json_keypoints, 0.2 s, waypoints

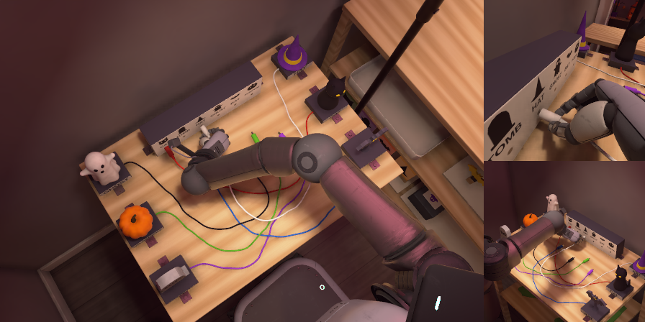R 613 -88 35, 64 -6 -77, -9 -100 0, 2, tips 12 29 104, 13 49 106, 6 38 53, -9 36 47. Base. Camera 270 95 1064, 21 -19 -96, -63 -77 1
{"arm": {"points": [537.1, -81.3, 127.5, 614.4, -77.0, 35.1, 612.5, -99.3, 35.2], "thumb": [11.7, 28.7, 103.9], "index": [13.1, 49.2, 105.9], "middle": [5.8, 38.0, 52.6], "ring": [-8.5, 35.8, 47.1]}, "base": [0.0, 0.0, 0.000]}

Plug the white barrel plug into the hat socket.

{"arm": {"points": [540.4, -81.2, 127.1, 617.9, -77.9, 35.0, 616.2, -97.8, 35.0], "thumb": [14.8, 45.2, 98.0], "index": [16.1, 31.4, 98.7], "middle": [5.8, 37.8, 52.7], "ring": [-8.5, 35.1, 47.3]}, "base": [0.1, 0.1, 0.000]}
